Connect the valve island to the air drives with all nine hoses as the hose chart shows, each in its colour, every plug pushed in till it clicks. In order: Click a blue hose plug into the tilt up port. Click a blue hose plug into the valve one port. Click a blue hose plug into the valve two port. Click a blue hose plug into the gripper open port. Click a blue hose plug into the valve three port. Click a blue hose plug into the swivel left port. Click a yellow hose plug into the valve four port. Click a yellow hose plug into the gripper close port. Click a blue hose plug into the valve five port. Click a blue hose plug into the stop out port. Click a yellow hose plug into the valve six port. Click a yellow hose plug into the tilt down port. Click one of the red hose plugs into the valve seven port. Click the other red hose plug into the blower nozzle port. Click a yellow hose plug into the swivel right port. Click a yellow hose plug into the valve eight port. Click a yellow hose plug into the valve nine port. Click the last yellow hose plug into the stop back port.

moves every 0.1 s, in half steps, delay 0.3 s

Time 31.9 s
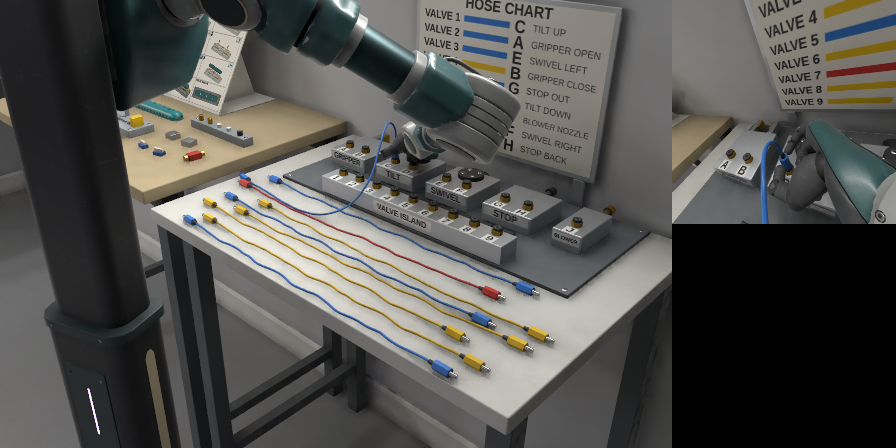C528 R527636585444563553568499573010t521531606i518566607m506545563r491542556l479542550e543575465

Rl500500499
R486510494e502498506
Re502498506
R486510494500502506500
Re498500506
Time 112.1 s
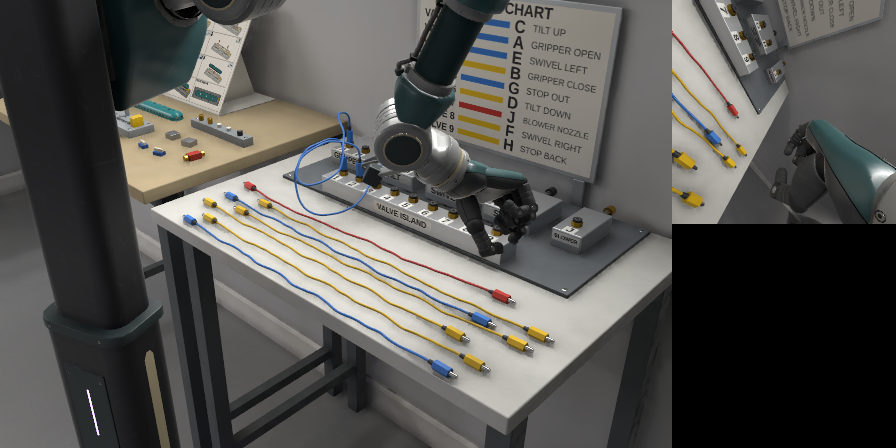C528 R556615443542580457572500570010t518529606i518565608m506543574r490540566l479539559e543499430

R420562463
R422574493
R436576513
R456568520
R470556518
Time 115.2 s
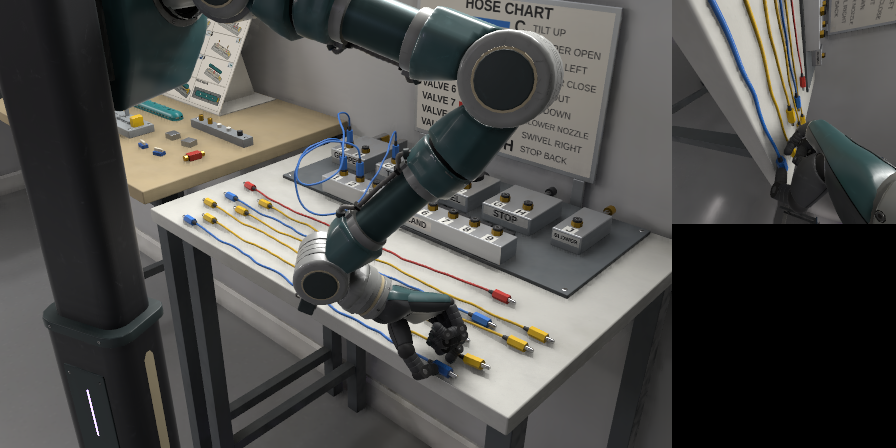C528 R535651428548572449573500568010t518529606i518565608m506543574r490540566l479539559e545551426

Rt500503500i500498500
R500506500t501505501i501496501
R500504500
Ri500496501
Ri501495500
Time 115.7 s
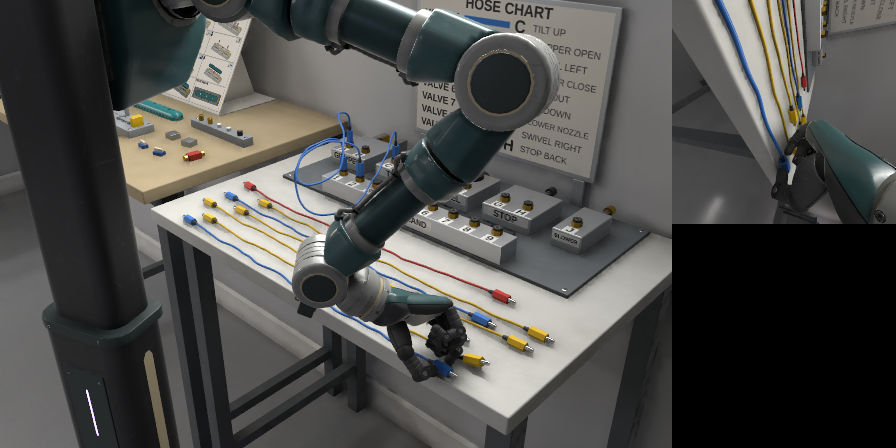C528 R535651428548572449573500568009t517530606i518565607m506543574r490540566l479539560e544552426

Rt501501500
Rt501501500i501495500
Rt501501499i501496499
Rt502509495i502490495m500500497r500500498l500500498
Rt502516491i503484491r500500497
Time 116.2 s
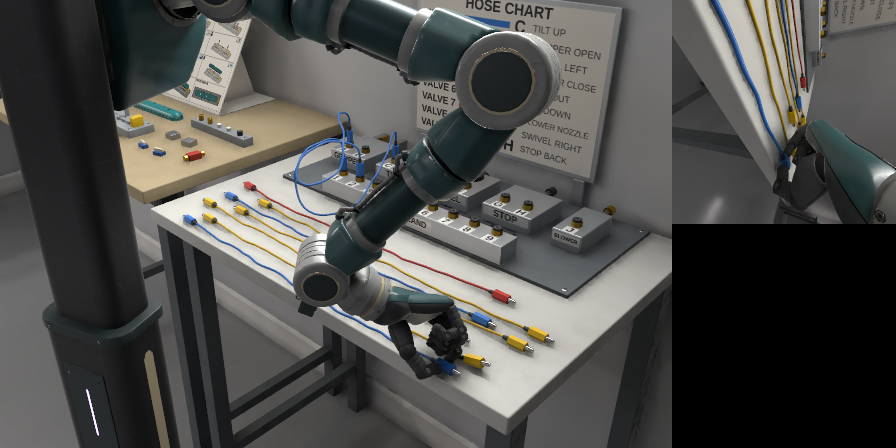C528 R535651429548572449573499568004t517534607i518562608m506543574r490540566l479539560e544552426

Rt502517490i503483490m500500497r500500497l501500497
Rm500500497r500500497
Rm500500497r500500497l501501498
Ri502483491m500500497r500500497l501501498
Rm500500497r500500497l500500498
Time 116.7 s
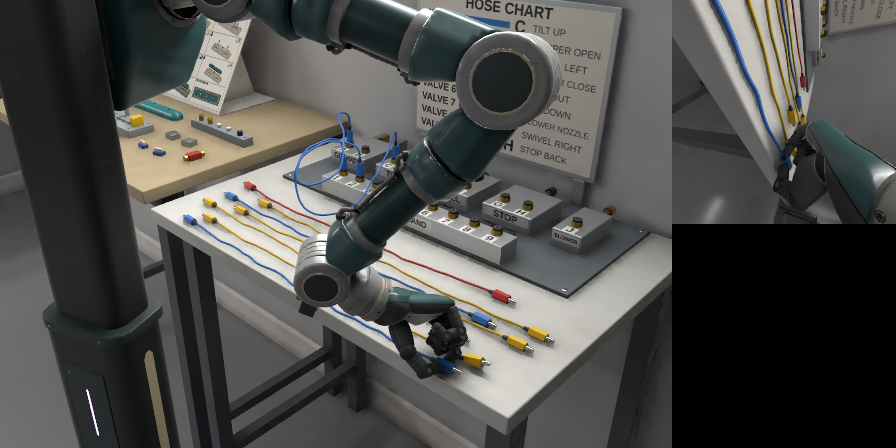C528 R536651428548572449573499568001t517536606i519560607m506543571r490540563l479539557e544552426

R496502500m500500497r500500497l500500498
R496480504
R498452512t503517490m500500497r500501498l500501498
R504434538t502516491r500501498l500501498
R513430566500498500500t502511494i502488494m500501497
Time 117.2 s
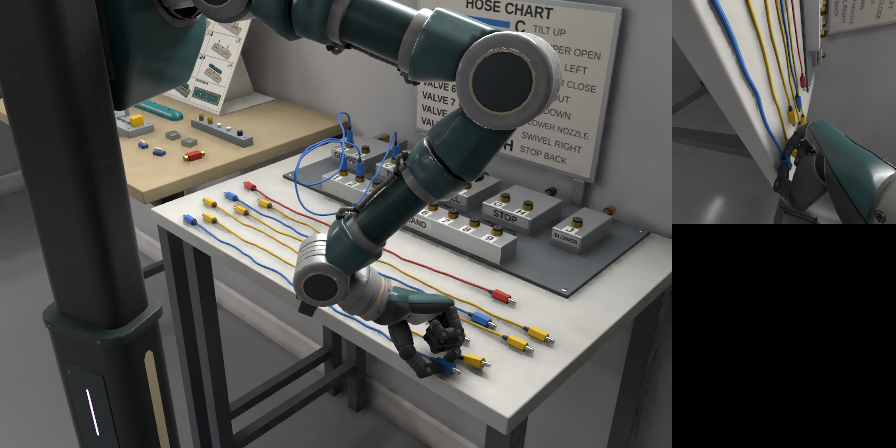C528 R535651428548572449573500568001t517536606i519560608m506544566r490540559l479540554e544552426

R531438584504494502500t501508495i501491495r500501498l500501498
R547448594510490508500t501508496i500492496m500501499
R545452598520488520500r500502499
R533452602528486532500t502509495i501491495
R517452600534486540500t502511494i502490494r499502500
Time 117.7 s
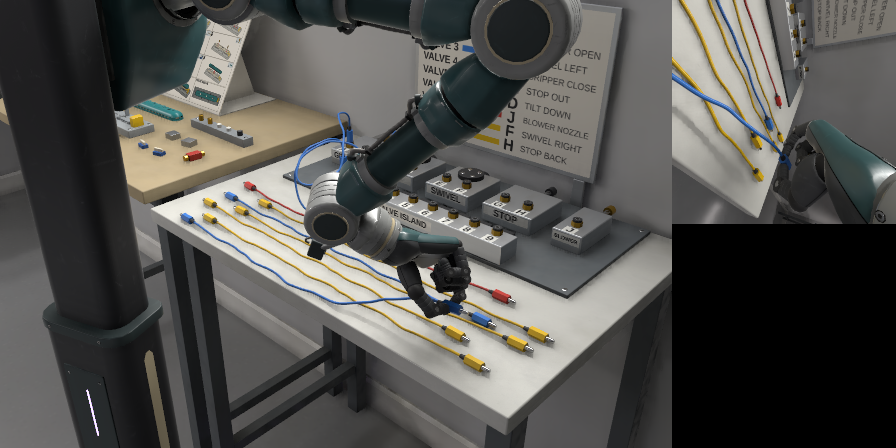C528 R540635443548574452571500570002t517535606i520559608m506545563r490541556l478541551e547538427

R507454596536488542500t501513493i502488493
R499456590536488544500t501514492i502486492
R495460582534486546500t501516491i503485491
R489462576532486548500t501517490i503484490
R481466576532488548500
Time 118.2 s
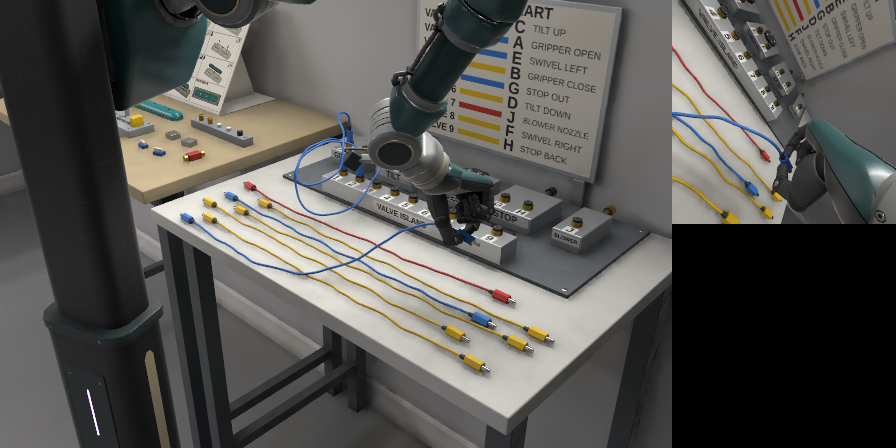C528 R546624471525595480563500578001t518535606i518558607m506545562r490543556l478542550e545510426

R471472576530490548500
R463480574530488550500
R463486574528488548500
R465492572524488546500
R471498578524488548500t502514493i502486492
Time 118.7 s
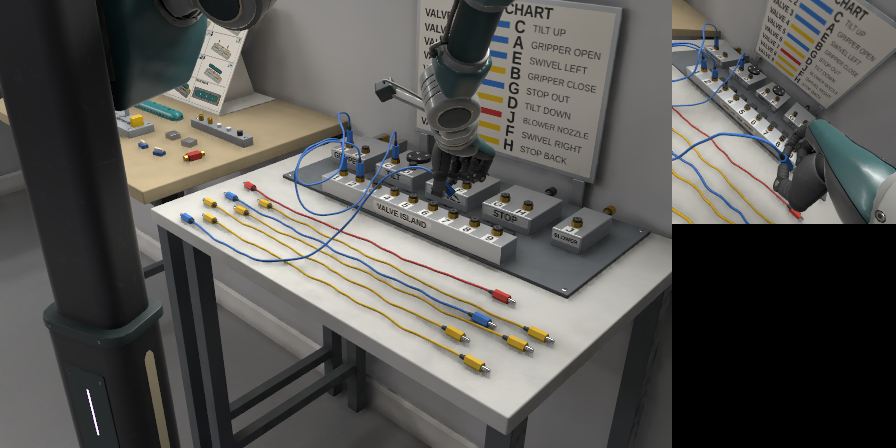C528 R540615493483598510553501585001t518536606i520558608m506545562r490543556l478542550e538500421

R477500588524488550500t501509495i501490494m500501499r500500499e530600520
R483502602524486550500t500507497i501492496e546586558
R487506612520486546500
R485516616514486532500m500500501
R481524616506488512500t501509495i502491495e539554608
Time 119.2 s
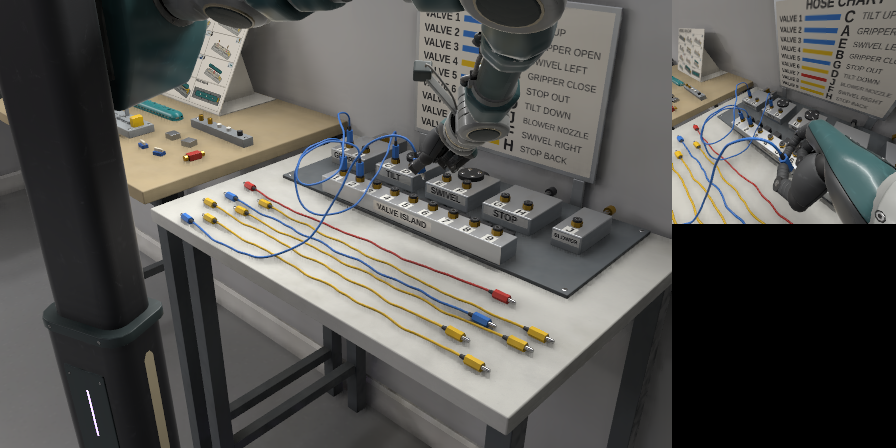C528 R531613512445580526544501590001t518536606i518558608m506545562r490543556l478542550e542522417

R481536602502492502500t501511494i502489493l500500501e527546602
R483544584500496498500t501513493i503487492e517540592
R486548558t501515492i503486491e507540568
R492540540t502516491i504484490
R496526518t502517490i504483489
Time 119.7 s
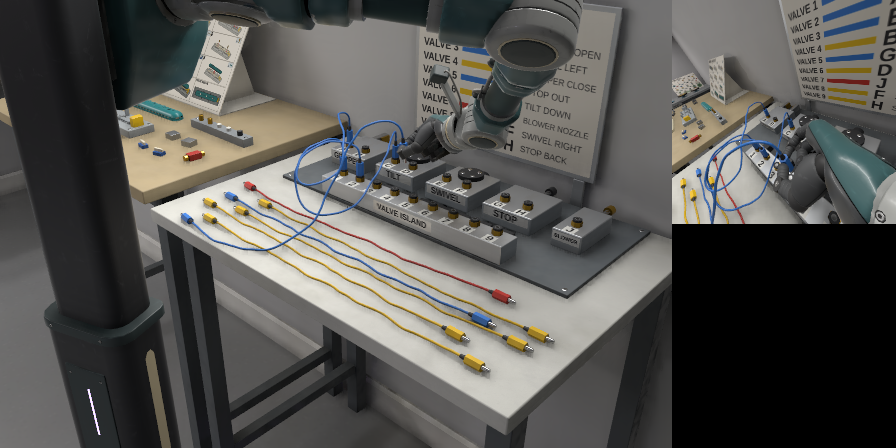C528 R527620544425561525532501595002t517536606i518558608m506546563r490543555l478542550e553539444

R496508506t501516491i503484490
Rt501512494i503488493m500500499l501500500
Rt500507497i502492496
hold
Ri496493496
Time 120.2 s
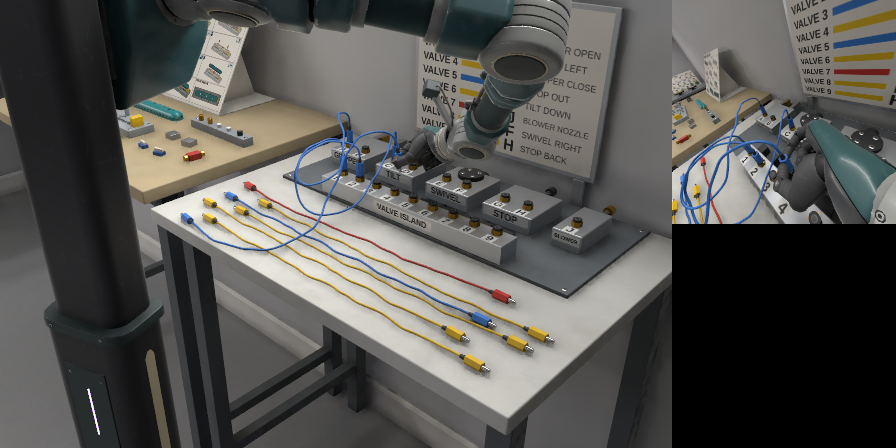C528 R526627552425561525532501595001t518536606i519558608m506546563r490543555l478542551e554546455

R498500498t502507496m500500501
R498500496
hold
hold
hold
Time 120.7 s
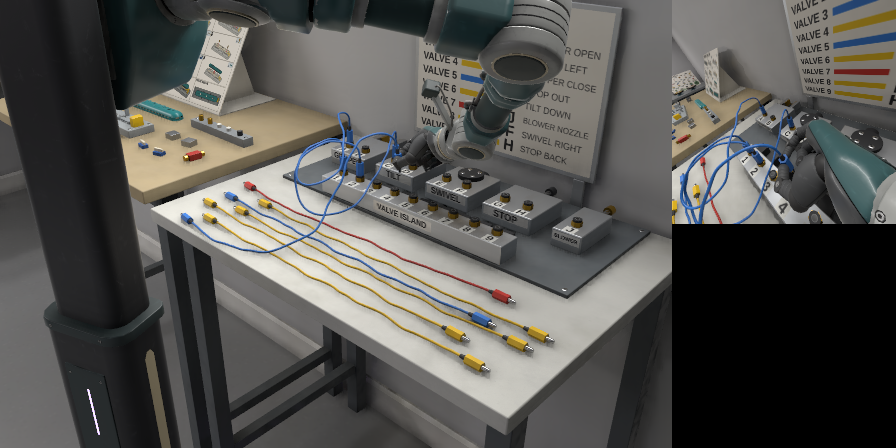C528 R526627552425562525532501595002t517535606i518558608m506546562r490543555l478542551e554546455

hold
R486500508504500506500
R476504518508500510500
R472506522510500512500
R474506522510500512500
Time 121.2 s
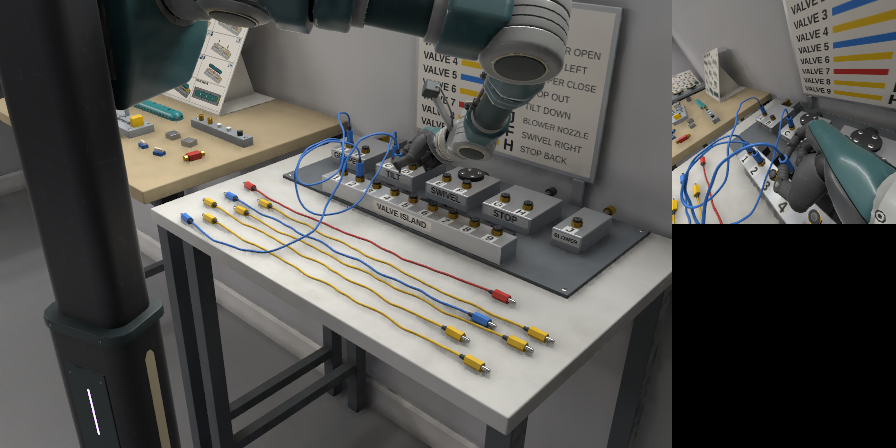C528 R526627552425561525532501595002t517535606i518558608m506546563r490543555l478542551e554546454

R480514516506500508500
R484522510502500504500
R486524508
R486522508
R480514512
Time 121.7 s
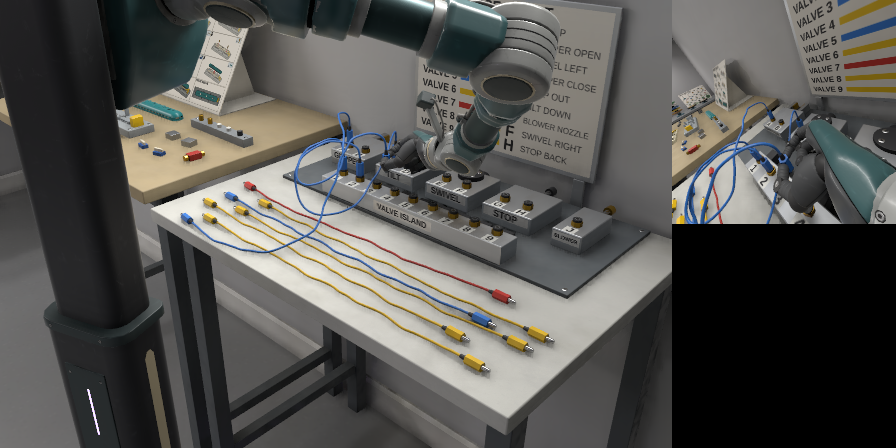C528 R520630557420552529532497595002t517535606i518558608m506546563r490543555l478542551e552553458

R472504514
R468498516
R474496514
R492482504500500498500
R510470490498500494500
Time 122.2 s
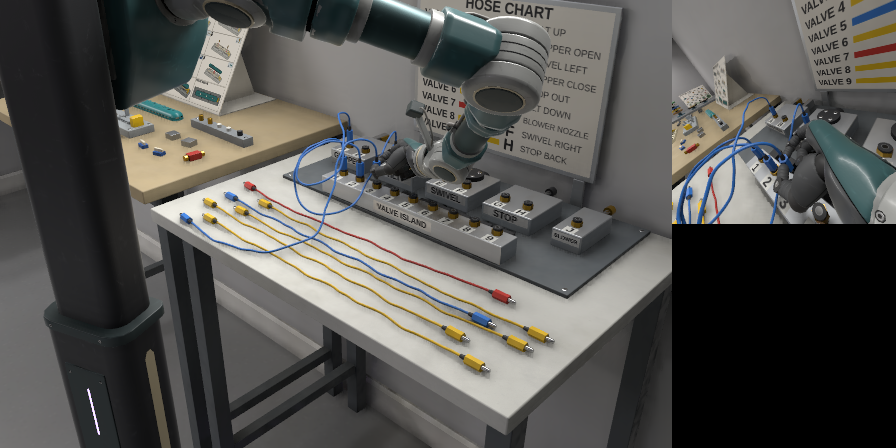C528 R515634561419552529532497595002t517535606i518558608m506546563r490543555l478542551e551558462

R526470478496500492500
R532478472494500492500
R534486470492500492500
R534490470494500492500
R532492472496500492500
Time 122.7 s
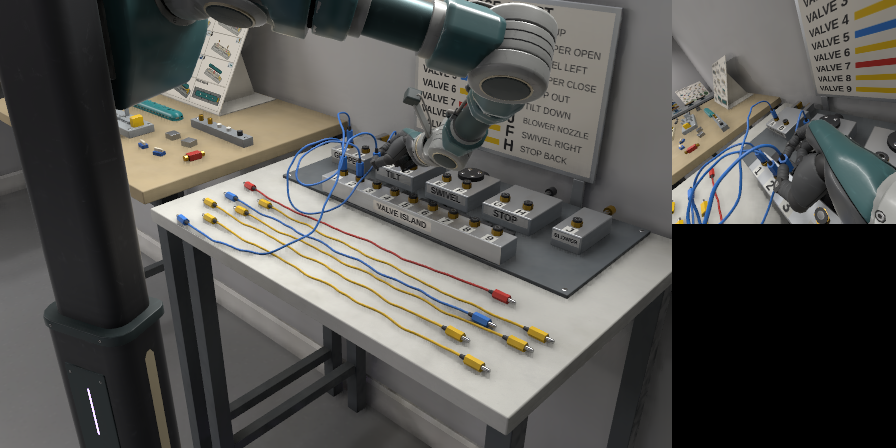C528 R517629559422555528532498595002t517535606i518558608m506546563r490543555l478542551e552554460

R526494476496500494500
R514496484
hold
hold
hold
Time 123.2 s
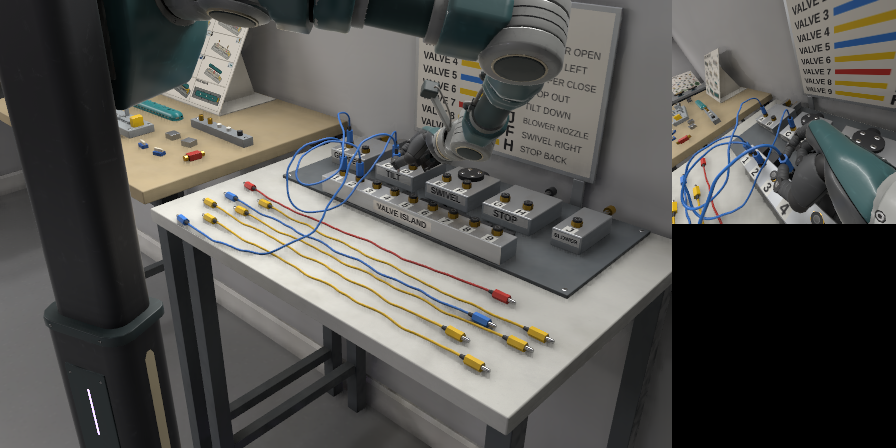C528 R526627552425561525532501595002t517535606i518558608m506546563r490543555l478542551e554546455

hold
R482502504502500504500
R466506508504500510500
R456512508506500512500
R458514508506500512500
R468516506
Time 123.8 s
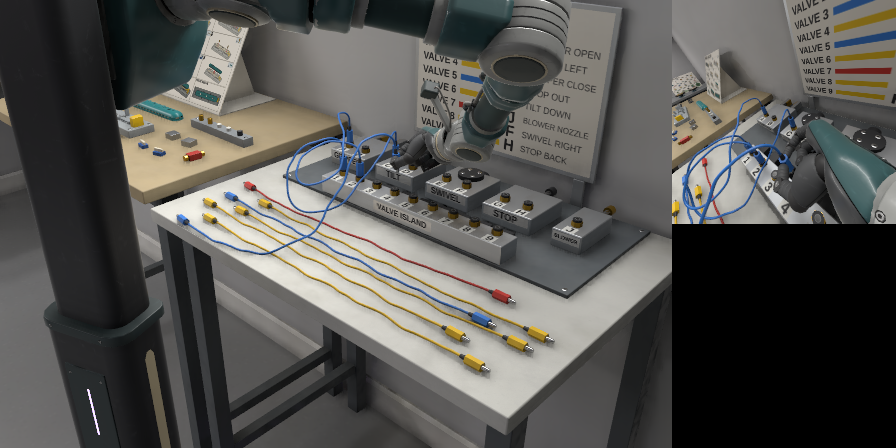C528 R524627552424560525532501595002t517535606i518558608m506546563r490543555l478542551e554547455

R480516504
R490510502
hold
hold
hold
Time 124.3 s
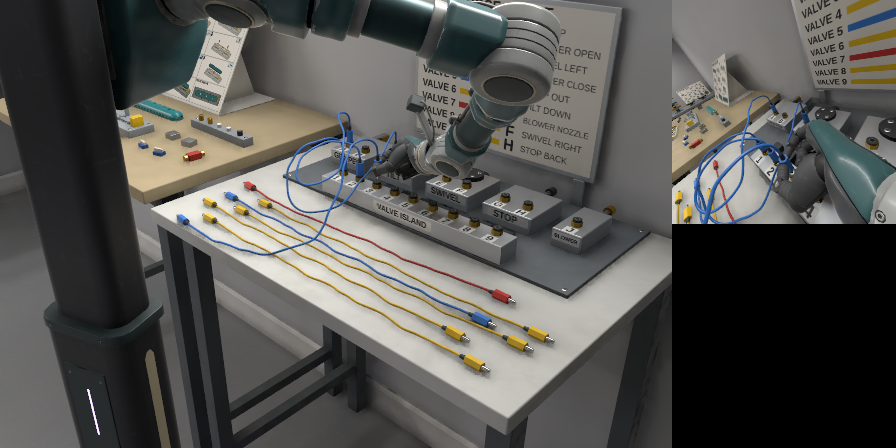C528 R516631554420554527532500595002t517535606i518558608m506546563r490543555l478542551e552553457

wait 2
R498502500
R496506502
R494508502
R494508502
R496506500
R496508496
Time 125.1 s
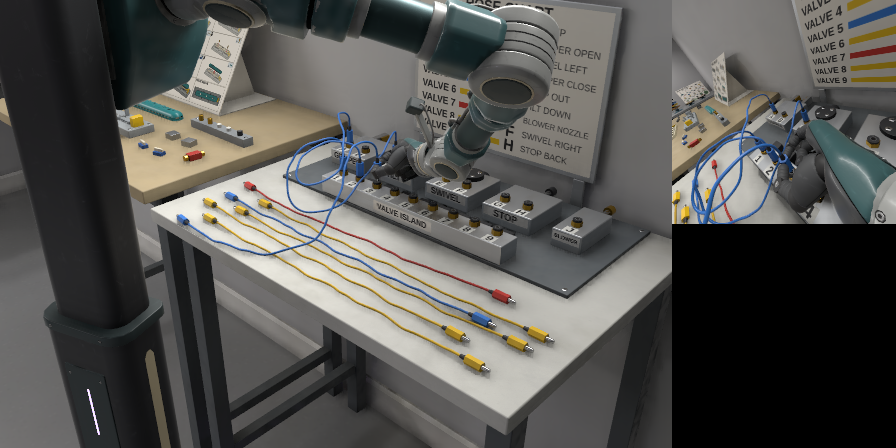C528 R516632555420554527532500595002t517535606i518558608m506546563r490543555l478542551e552554458

R496510496
R498510496t502510496i502490495
R498512496t502512495i503489494
R498498500t502514493i503487492
R496496498t501515492i502485491
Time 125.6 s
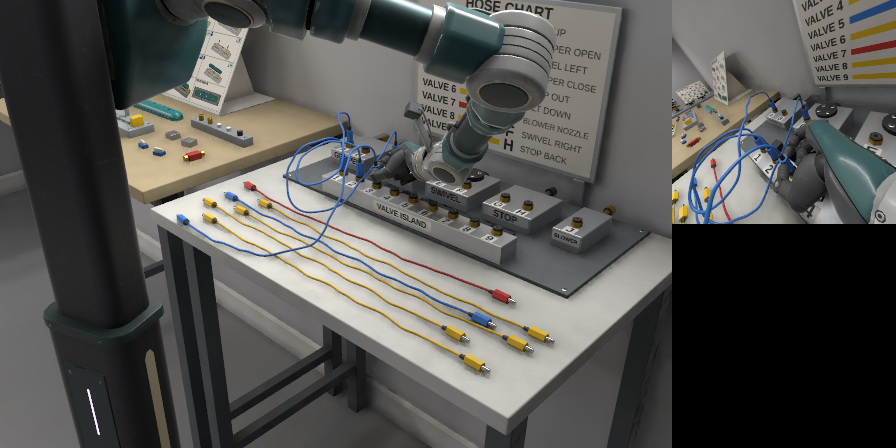C528 R515634555420553527532500595002t517535606i518558608m506546563r490543555l478542551e552556459

hold
hold
hold
hold
Ri503484490
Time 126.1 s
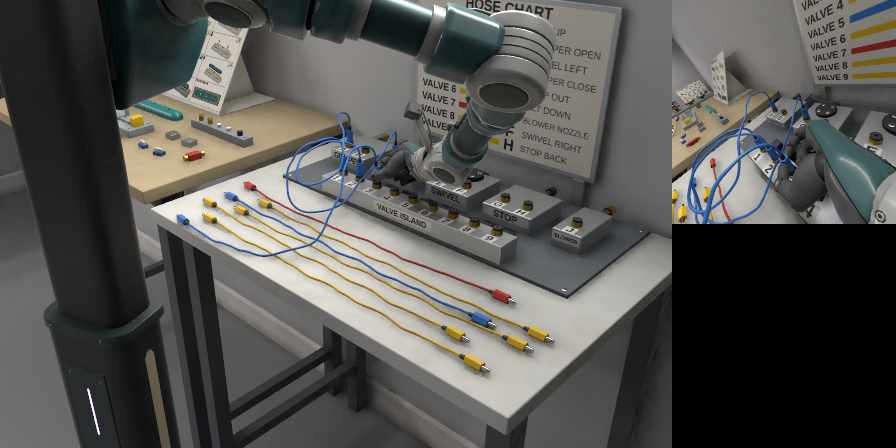C528 R515634555420554527532500595001t517536606i518559608m506546563r490543555l478542551e552556459

Rt503517490i504482488
R498500496502500498500
R496498498504500498500t502513493i502486491
R496504496504500498500t502510495i502488493m500500499
R496510496t502512494i502487492
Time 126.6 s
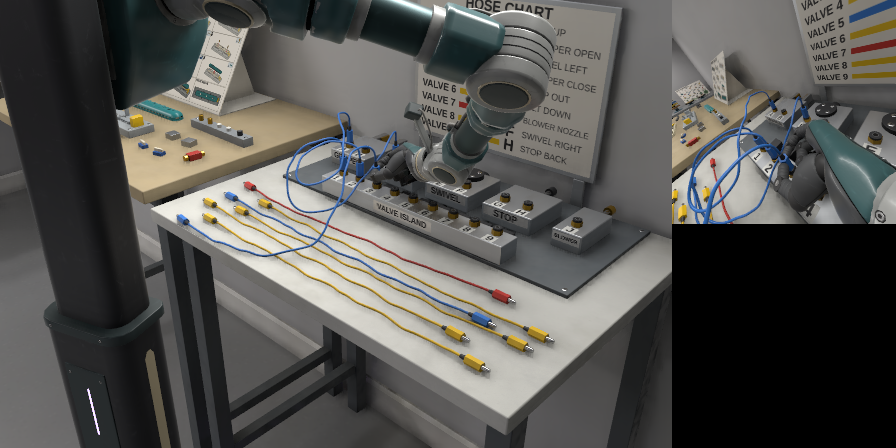C528 R515634555420554527532500595001t517536606i519559608m506546563r490543555l478542551e552556458

R498514496t502514493i503485491
R496518494t502515492i503484490
R496520492t502517490i504482488m500500501
R498522488i504482488
R498520490t501516492
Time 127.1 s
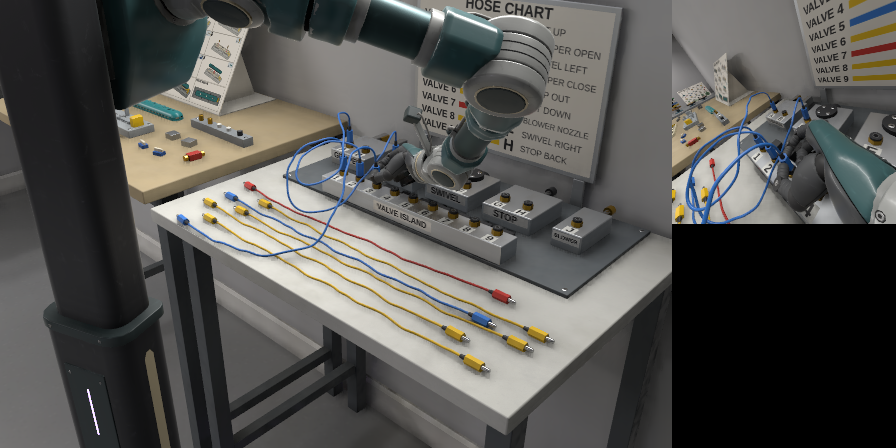C528 R515635555421554529532496595001t518536605i518559608m506546562r490543555l478542551e551557458

R496516492
hold
hold
R496508492t500511495i502486492
R496502492t500503499i501495498
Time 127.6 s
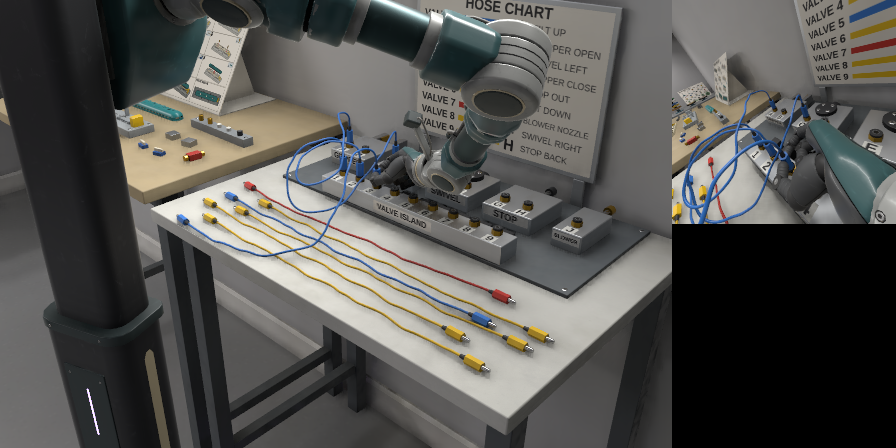C528 R515637555421554529532496595000t519537604i519559608m506546563r490543555l478542551e551559458

Rt500499500i499500500
Rt499498500i495501500
Rt500497501i498501499
Rt500497500i500501499
R496500498t499494502i499505499m500499502r500499502l500499501
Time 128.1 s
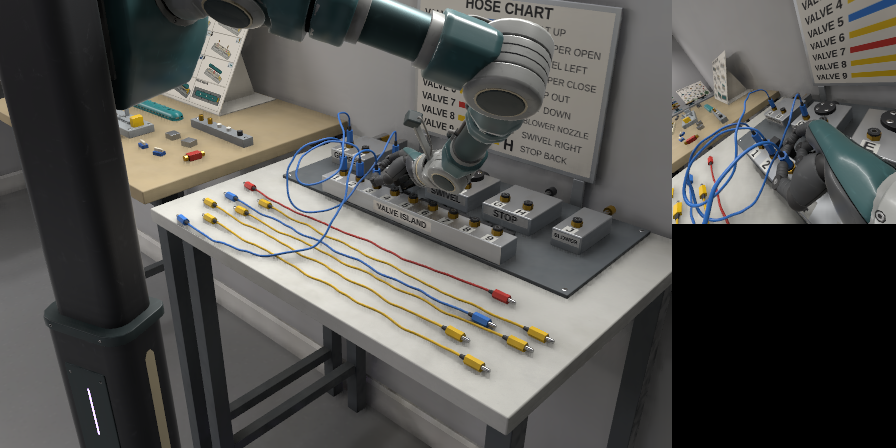C528 R515637554421554528532497595002t520537605i520561609m506546563r490543555l478542551e551558458

Rt499494502i499505499m500498506r500499504l500498504
Rt498495502i498505499m500498507r500498507l501497504
Rt499498500i499500500m500499507r500499506l501499505
R502486498t499496500i500501500m500500505
R510462494m500500504r500500505l501499503
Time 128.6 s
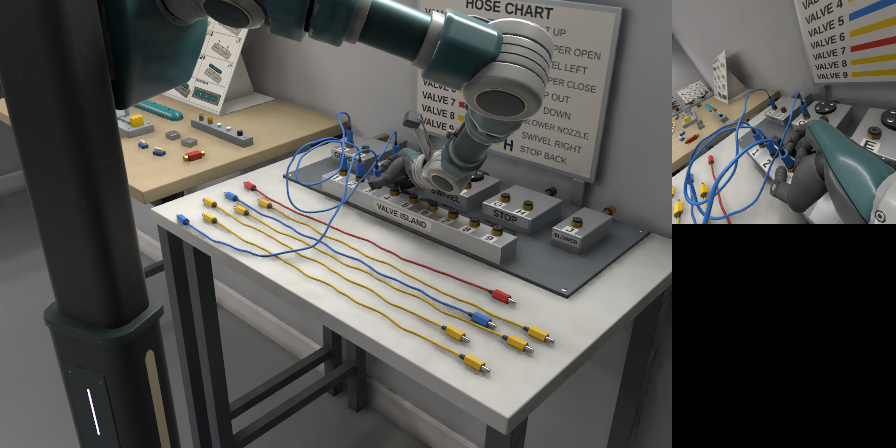C528 R515637554421554528532497595011t519530607i518567608m506544567r490542558l478540553e551558458

R518432494502492500500t499497500i500501500l500500502
R518412492500480500500l500500502
R506408494500466500500r500499501
R488416496500452500500t500501500i500499500r500499501
R468432496498442498500t500501499
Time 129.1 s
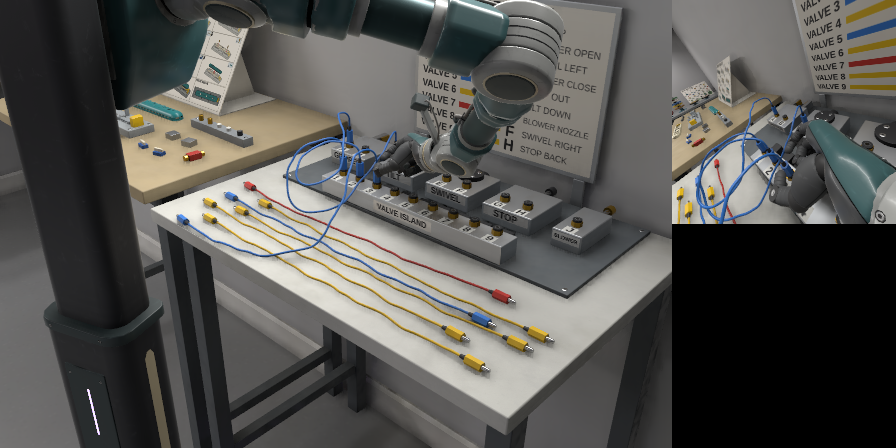C528 R518627553420554525528496596016t517525607i517568608m506543574r490541565l479539558e553552456

R452448496498440498500t501506498i501495498m500500499r500500499
R442464498498442500500t500503500i500497500m500500501r500501500
R436476503498442500500t500503499i500496499m500500499r500500499
R434484509500442500500t500507497i501493497m500500497r500500497l501500498
R436490513500442500500t500499500i500499500m500501500r500499500l501500500
